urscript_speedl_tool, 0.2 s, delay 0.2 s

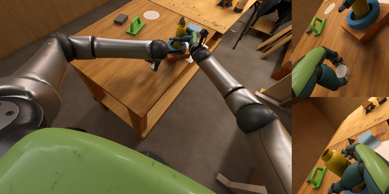R 171 440 642, -77 18 61, 62 0 79, 91, tips 15 -7 124, 21 99 125, 4 99 125, -12 99 122, -28 99 105. L 47 522 483, 0 100 -1, 12 -1 -99, 29, tips 15 -24 124, 24 -67 126, 5 -68 125, -10 -43 56, -22 -42 51. Camera 566, 0 87 49, 100 0 0

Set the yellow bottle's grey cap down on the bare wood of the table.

speedl(in_tool([0.006, -0.010, -0.218, 0.02, -0.25, 0.03]), a=5) # right
rq_move(17) # right
set_thumb([0.000, 0.000, 0.000]) # right
set_index([0.000, 0.000, 0.000]) # right
set_middle([0.000, 0.000, 0.000]) # right
set_ring([0.000, 0.000, 0.000]) # right
set_little([0.000, 0.000, 0.000]) # right
speedl(in_tool([-0.002, 0.003, 0.037, 0.00, 0.00, 0.00]), a=5) # left
rq_move(218) # left
set_thumb([0.000, 0.000, 0.000]) # left
set_index([0.000, 0.000, 0.000]) # left
set_middle([0.000, 0.000, 0.000]) # left
set_ring([0.000, 0.000, 0.000]) # left
set_little([0.000, 0.000, 0.000]) # left
